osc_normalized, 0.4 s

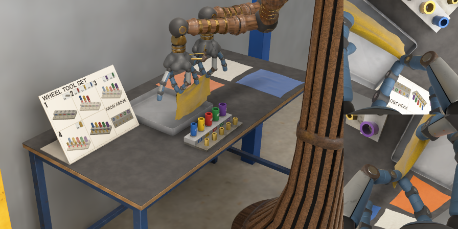R 480 95 203, 0 -1 -100, 96 -27 0, 0, tips 0 -11 174, 115 0 177, 0 7 173, -115 0 177. L 480 301 202, 0 0 -100, -99 10 0, 0, tips 0 12 177, 116 0 177, 0 -5 177, -116 0 177. Base. Camera -778 1902 1166, 56 -69 -47, -78 -63 0

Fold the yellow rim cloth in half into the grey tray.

[-0.003, 0.074, -0.185, 0.008, 0.005, -0.015, 1.00, 0.000, 0.000, 0.000, 0.000, 0.000, 0.000, 0.000, 0.000, 0.000, 0.000, 0.000, 0.000, -0.004, 0.076, -0.186, 0.006, -0.004, 0.018, 1.00, 0.000, 0.000, 0.000, 0.000, 0.000, 0.000, 0.000, 0.000, 0.000, 0.000, 0.000, 0.000, 0.000, 0.000, 0.000]
